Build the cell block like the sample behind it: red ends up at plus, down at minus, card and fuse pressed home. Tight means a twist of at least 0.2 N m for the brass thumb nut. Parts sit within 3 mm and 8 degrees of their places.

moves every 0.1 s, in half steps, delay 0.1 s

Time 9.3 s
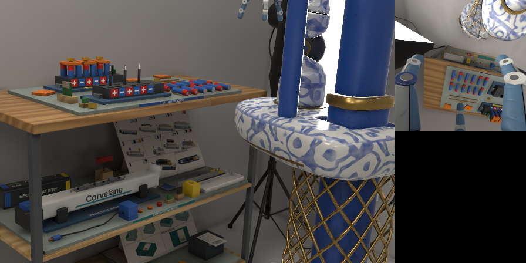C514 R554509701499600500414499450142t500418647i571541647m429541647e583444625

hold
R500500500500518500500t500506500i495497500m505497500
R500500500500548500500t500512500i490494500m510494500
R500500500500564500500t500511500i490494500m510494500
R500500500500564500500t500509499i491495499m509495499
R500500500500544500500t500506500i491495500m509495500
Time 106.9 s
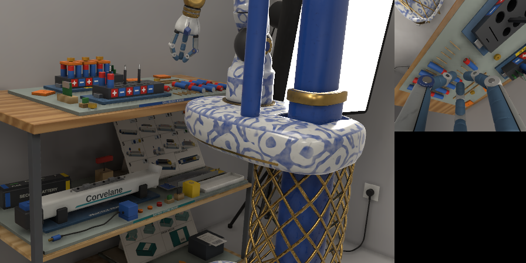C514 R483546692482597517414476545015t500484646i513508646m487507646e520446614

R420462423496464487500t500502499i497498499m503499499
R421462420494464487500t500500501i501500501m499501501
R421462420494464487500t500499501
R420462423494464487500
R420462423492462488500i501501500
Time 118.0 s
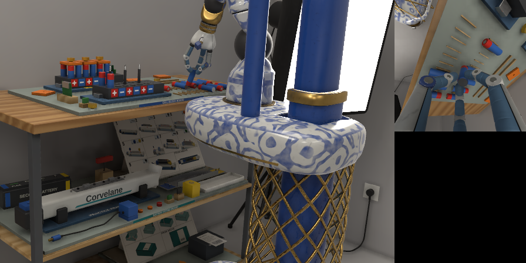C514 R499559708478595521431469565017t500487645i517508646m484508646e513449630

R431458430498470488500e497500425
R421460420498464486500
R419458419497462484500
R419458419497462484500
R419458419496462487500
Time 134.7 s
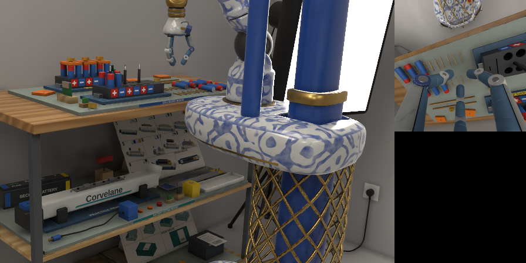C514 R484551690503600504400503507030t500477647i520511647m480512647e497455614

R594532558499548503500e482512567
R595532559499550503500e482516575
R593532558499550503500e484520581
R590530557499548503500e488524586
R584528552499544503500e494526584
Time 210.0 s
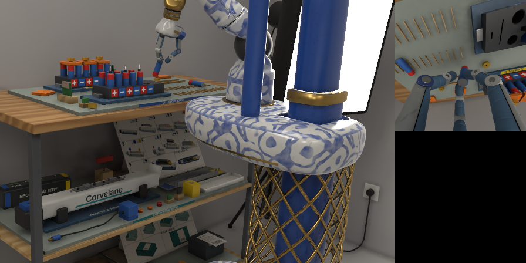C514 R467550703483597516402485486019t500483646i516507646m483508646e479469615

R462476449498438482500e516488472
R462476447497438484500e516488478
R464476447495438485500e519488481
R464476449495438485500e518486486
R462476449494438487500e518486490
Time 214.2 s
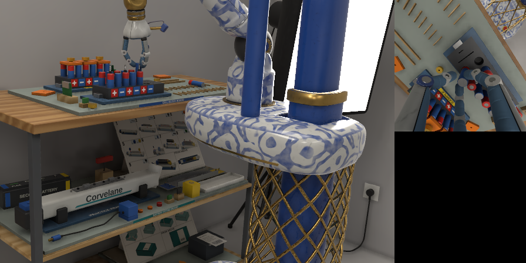C514 R450553676507598518462520409019t500483646i516507646m483508646e483471595

R500526500
R500516500
hold
hold
hold
hold
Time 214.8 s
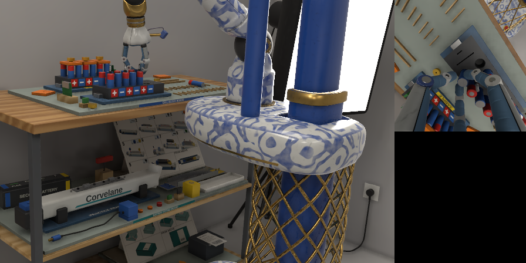C514 R450558676507598518462520409019t500483646i516507646m483508646e481472596

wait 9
Ri495500498m505499498
Rt500498500i498501499m502501499
Rt500496501i501503500m499502500
Rt500496501i502503500m498503500
Ri502503500
hold
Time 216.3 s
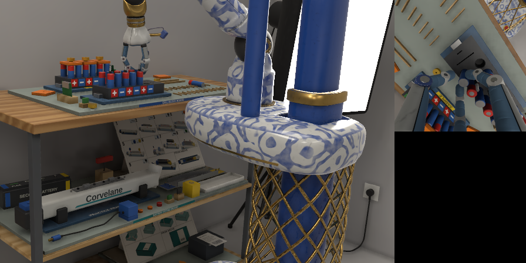C514 R450558676507598518462520409024t500480646i518509647m482509646e481472596

R500486500e499500498
R501456502e510492497
R514450512499514503500t500498500i501500500m499501500e510488505
R540474538498540507500e497494522
R560502560497560511500e483502539
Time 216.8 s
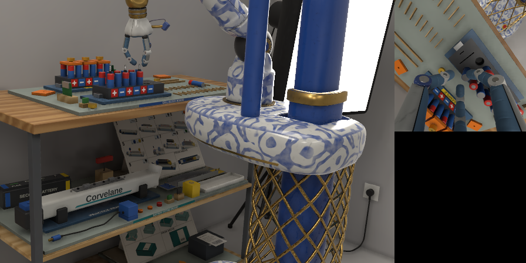C514 R452550678506598518455518412028t500478647i519511647m481511646e483470596

R568516568498568513500e476508548
R568518568498568513500e472512555
R568520568497570511500e472516562
R567520569497570509500e474518568
R568520566497570509500e475520573
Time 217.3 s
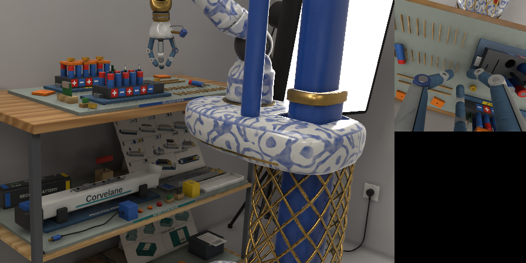C514 R470555696504599511411509456029t500477647i520511647m480511646e477472609

R568518566496568508500e479522576
R568520566496568508500e483526583
R566520567496568508500e488528586
R566520567497570505500e494528590
R566518567497570503500e501532592
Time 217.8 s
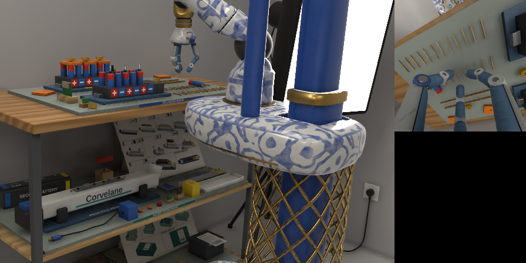C514 R488560714502600505402501519029t500477647i520511647m480511646e472479631

R568520566495568504500e507534592
R562518560497560503500e511532585
R547512546497548503500e512524563
R528508527499530503500e509516539
R513504513500514500500
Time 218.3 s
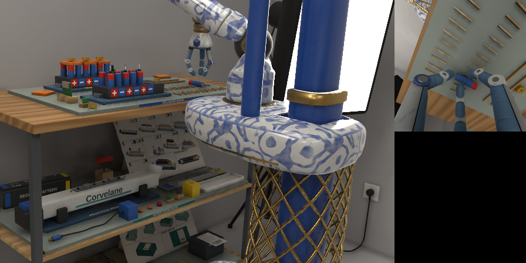C514 R503565729500600499425500567030t500477647i520511647m480511646e474487654

hold
hold
hold
hold
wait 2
R511518507500498500500
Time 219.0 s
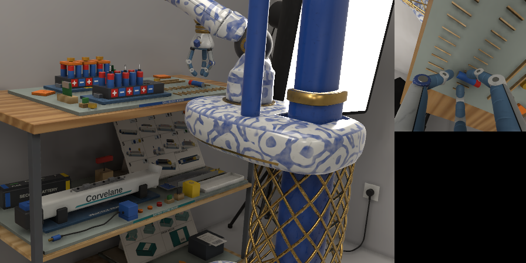C514 R504565730500600500428500569030t500477647i520511647m480511646e474488656

R520538515
R518546515
R509540508
R503528501
R501516502t500503500i498499500m502499500e497512503
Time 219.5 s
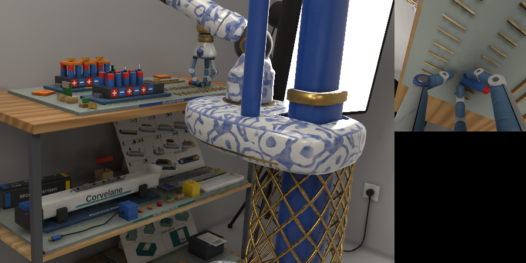C514 R507574733500600499427501569030t500477647i520511647m480511646e475491661

R500508500t500505500i496498500m504498500e496510501
R498504501t500505500i496498500
Rt500505500i495498500m504498500
R498500501t500501499i498499499m502499499
Rt500501499i496498498m504498498
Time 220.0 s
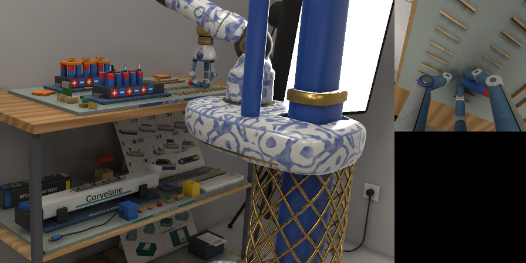C514 R507576733500600500427500569021t500484646i517509647m483509647e474493661

hold
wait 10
R501498502501500502500t500501499i496499498
R499490503503500503500i495499498
R499480503506500504500
R495474504506500506500m504499498
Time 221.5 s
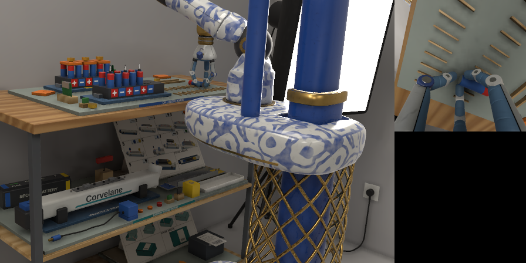C514 R506575733499600501427499569019t500485645i516508646m483508646e475492661

R496474506507500508500
R494474506509500510500
R492474509513500513500
R489478510513500515500e508480491
R485482513513500515500
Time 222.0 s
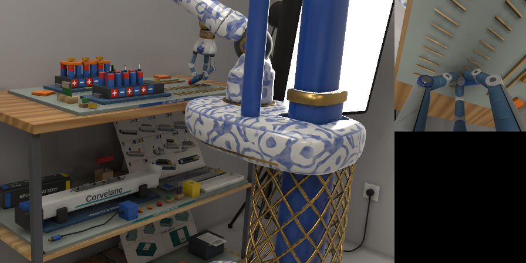C514 R505568735491599509428487568019t500485645i516508646m483508646e477486659

R483484514513500515500
R483486514513500515500
R484486516513500515500
R484484516515500514500
R487480513513500515500
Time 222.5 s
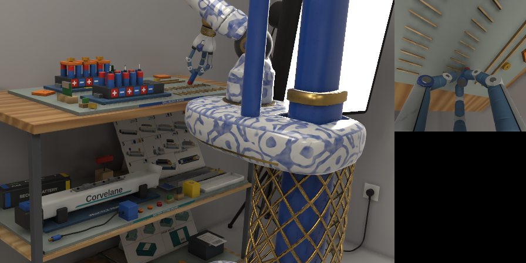C514 R500564739478595520431470565019t500485645i516508646m483508646e479481657

R490476509510500511500
R495482504506500506500
hold
hold
hold
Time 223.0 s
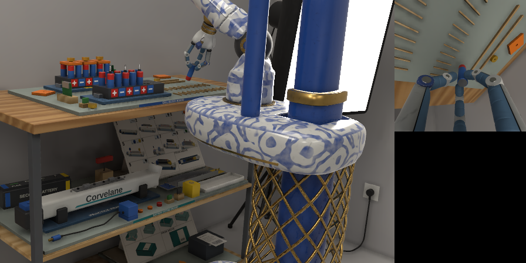C514 R497560741470591528433459563019t500485645i516508646m483508646e482477655

hold
hold
hold
R489492478501492496500e489498478
R474486452501482489500e481490449
R459478425499472484500e479482423
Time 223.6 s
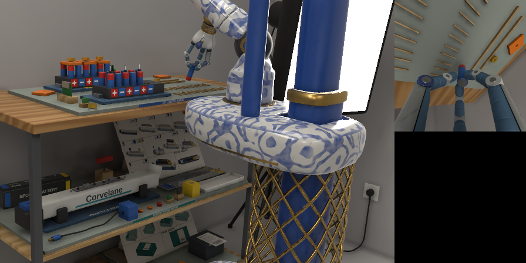C514 R497559740471592527432460561019t500485645i516508646m483508646e481477653

R451472409498466482500e482480405
R447470402498464480500e485484396
R446470400495462478500e489488394
R446470400494462481500e496492398
R444470400494462481500e502496403
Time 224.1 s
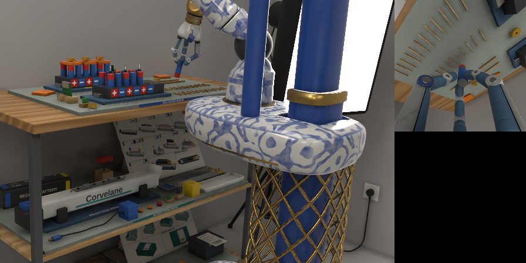C514 R486553719479596520413472541019t500485645i516508646m483508646e476472628

R444472400494462481500e508498407
R444472400493460484500e511500412
R447470402491460484500e516500421
R447470402491460484500e521500428
R447472404489462487500e522500438
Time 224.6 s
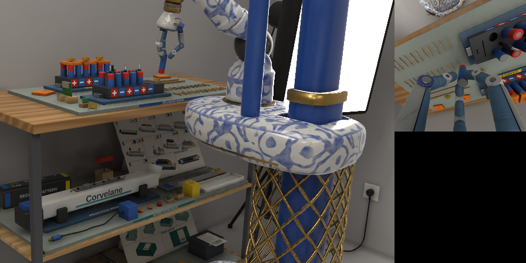C514 R470545689491599509401490504019t500485645i516508646m483508646e479472603

R452474411489466487500e521500449
R463478432491472490500e518498465
R474486454494482494500
R486492477495490497500
hold
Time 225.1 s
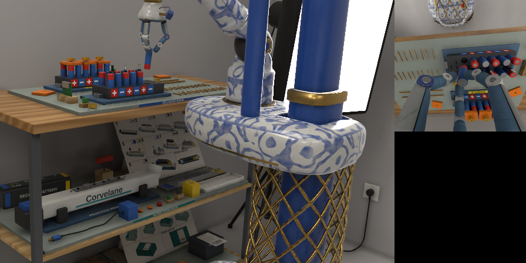C514 R460539669500600501403500478019t500485645i516508646m483508646e484472591

hold
hold
hold
hold
hold
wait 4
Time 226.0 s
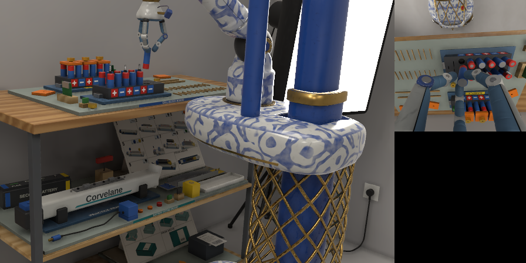C514 R459539668500600500403500476019t500485645i516508646m483508646e484472591

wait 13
R500502500501500497500
R500514500503500491500
R497530499505500484500
R497544499504500486500
R500552500e480526496
R503542501e486518496
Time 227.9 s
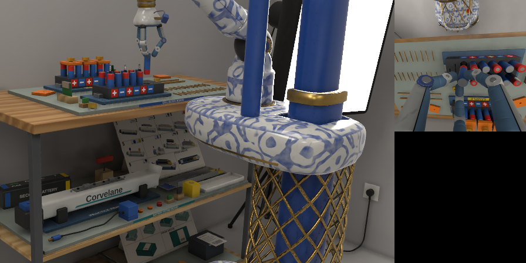C514 R459545668509600503403509476019t500485645i516508646m483508646e480476590

R500528500e491512499
R500524500
R500528500
R500530500
R500530500
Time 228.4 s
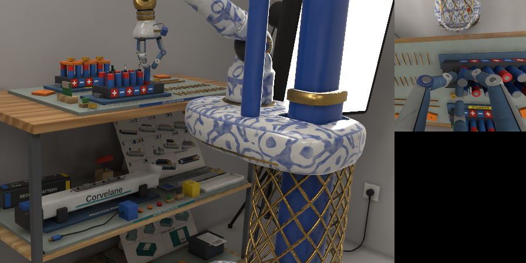C514 R459553668509600503403509476019t500485645i516508646m483508646e477480590

R500518500
hold
Rm504500499
hold
hold
hold
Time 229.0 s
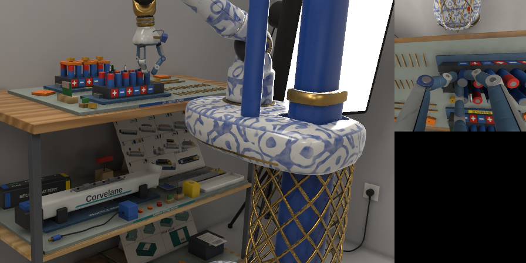C514 R459558668509600503403509476019t500485645i516508646m483508646e477481590

hold
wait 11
Rt500499501i497500499m504500499
Rt500497501i499501500m501501500
R500482500t500495502i501502501m499503501
R500454500e511488496
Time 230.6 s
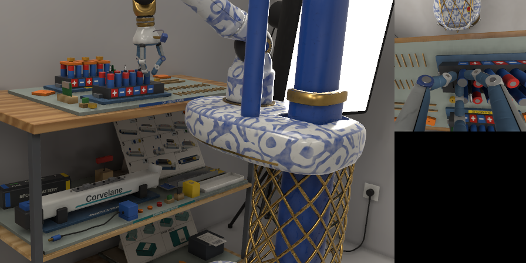C514 R459558668509600503403509476019t500484645i516508646m483508646e477481590

R494434489498488501500t500498501m500502501e520480491
R483430474498472501500i500501500
R470450459496454501500m501500500
R460482450494442500500e532476483
R457506445494434500500e526484483
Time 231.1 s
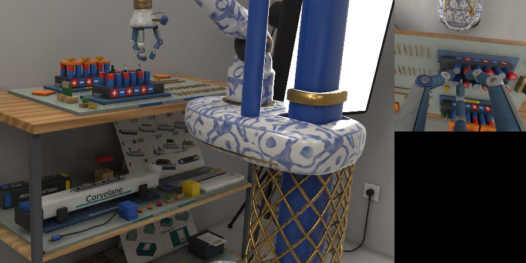C514 R455544663507600503410508458025t500480647i517510647m482511647e483474587

R456514443494434500500e524486484
R458514442494434502500e523486488
R456514443494434502500e522486491
R454514443494434502500e519488494
R456514443495434504500e516490497
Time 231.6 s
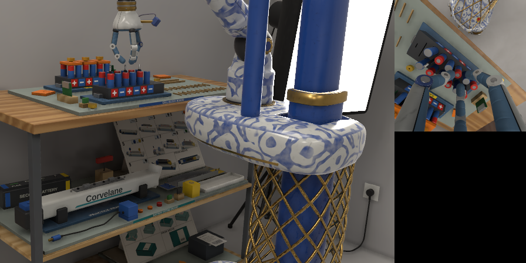C514 R445547649506600502445505416024t500480647i517510647m483510647e490471583

R456514443495434504500e513492496
R456514443497434503500e508494499
R456514443497434503500e504496501
R458514442496434501500e503498501
R456514443497434503500e498500501
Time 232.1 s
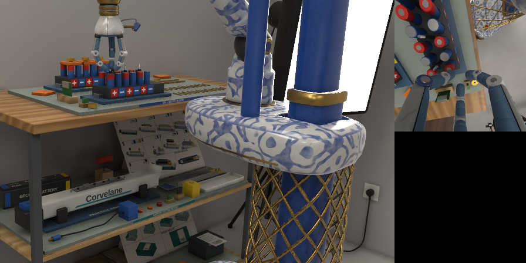C514 R432551632503600501510501401024t500480647i517510647m483510647e492469582

R455514445497436503500e496502501
R457522445497436503500e492506501
R459532446497438503500e488508502
R470540459499454503500e487504511
R485542480499476503500e489498518
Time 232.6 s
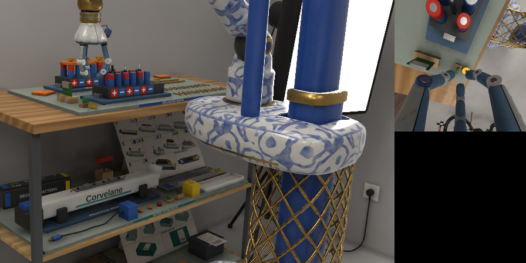C514 R420557616501600500565500424024t500480647i517510647m483510647e490471582

R493530492499490503500e494496515
R499514498
hold
hold
hold
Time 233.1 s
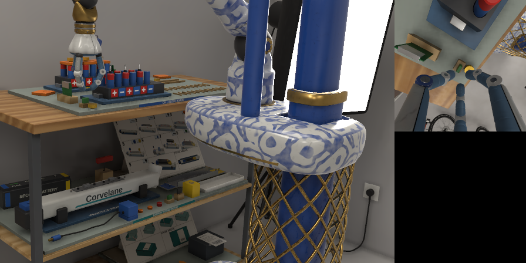C514 R418563613500600500574500432024t500480647i517510647m483510647e488471585

hold
hold
R501516502e497500509
R503534503500502500500e491498518
R503538503e490498520
R501532502e489498518
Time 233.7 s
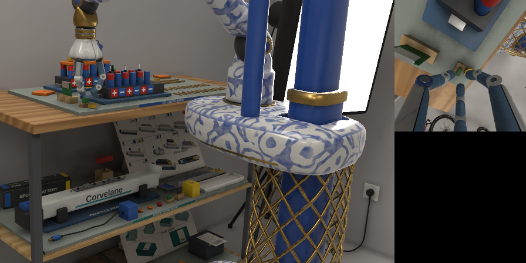C514 R419568614500600500573500431024t500480647i517510647m483510647e488471587

R500522500
R500514500
hold
hold
Rt500503500i497498500m503498500
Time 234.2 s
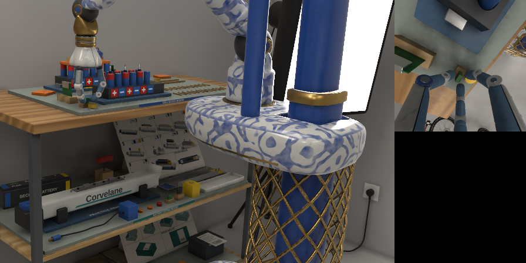C514 R418572614500600500573500431024t500480647i517510647m483510647e486471589

Rt500506500i495497500m505497500
Rm505497500
Rt500506500i495497500m505497500
Rt500506500i495497500m505497500
Rt500501499i499499499m501499499
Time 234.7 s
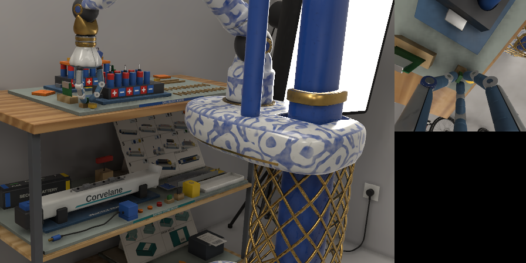C514 R418572614500600500573500431012t500486647i512507647m488507647e486471589

Rt500505496i493495495m507495495
Rt500510494i487492492m513492492
Rt500512494i488492492m513491492
Rt500510495i495494496m509493494
Rt500511495i497494497m505494496
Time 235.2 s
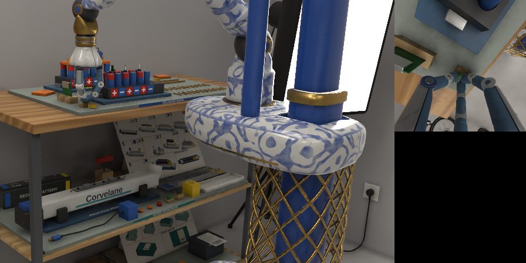C514 R418572614500600500573500431004t500487646i506506644m493506645e486471589

Rm505493496
Ri496493496
R500496500t500514493i493491495m507491494
R500482500t500517490i489488492m511488491
R503460501t500521488i486486489m515486488
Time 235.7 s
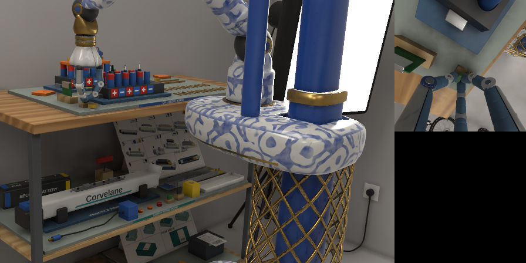C514 R418572614500600500573500431004t500487646i506506644m493506645e486471589

R503430503500502500500t500526483i479482482m522482481
R508408512500508500500t500528482i478481480m522481479e533468510
R524410536500526500500t500529479i477480477m523480477e538466515
R542426564500544500500t500531478i471482471m528481471e538464521
R558452586499558498500t500530479e533468523
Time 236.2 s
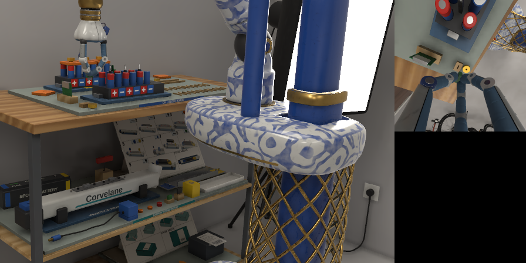C514 R422552619499600500563501423002t500487646i506505644m495505644e493463592

R563474595499564498500e524476522
R565486597499568498500m528481472e518482522
R566488600501568497500e513486521
R566486600502568499500e506490519
R564486599502568499500e500494519
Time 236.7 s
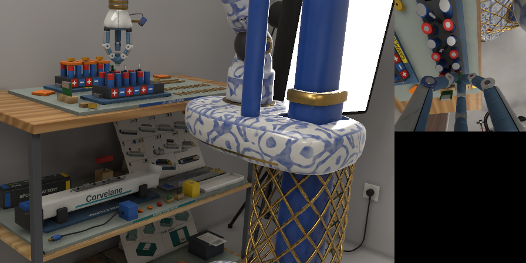C514 R439546645500600500509500400002t500488646i505506644m495506644e500457598

R564486599502568499500e492498521
R566490600499568498500e484504522
R566498598499568498500e475510525
R562510593501564497500e466514530
R547544573502550499500e457520529
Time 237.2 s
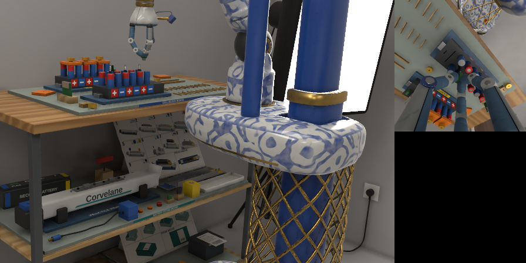C514 R456543671499600499448499414002t500488646i505506644m495506644e498456605

R530576547502532499500e452528526
R516576522502516499500e459526517
R504554507
R500528500
hold
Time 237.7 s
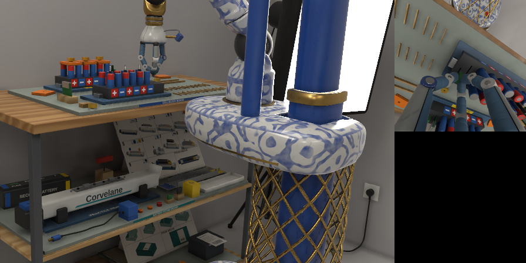C514 R461559680500600500432500427002t500488646i505506644m495506644e488462611

hold
hold
R500500500
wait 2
R500506500498502501500
R498510501497504503500
